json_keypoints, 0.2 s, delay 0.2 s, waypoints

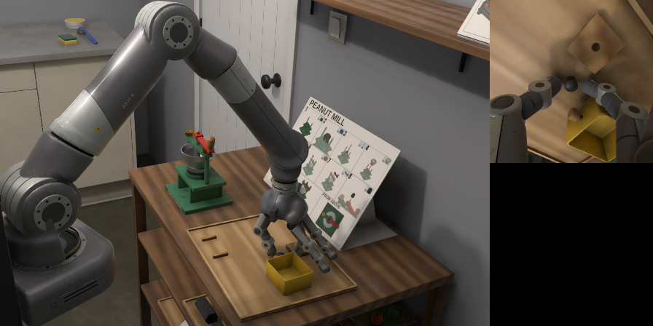R 582 -161 32, 1 -2 -100, 27 -96 2, 26, tips 0 -26 176, 30 122 159, 0 24 178, -30 125 157. Camera -350 -863 855, 67 60 -45, 68 -73 4
{"arm": {"points": [580.7, -159.2, 152.2, 575.9, -138.8, 31.8, 588.2, -183.4, 32.6], "thumb": [0.0, -25.9, 175.8], "index": [30.3, 122.0, 159.4], "middle": [0.0, 23.6, 178.3], "ring": [-30.3, 124.8, 156.7]}}

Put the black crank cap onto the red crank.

{"arm": {"points": [581.5, -159.0, 151.5, 579.1, -150.9, 31.3, 584.6, -171.6, 31.7], "thumb": [0.0, -18.3, 175.8], "index": [30.3, 125.7, 155.9], "middle": [0.0, 14.6, 178.4]}}
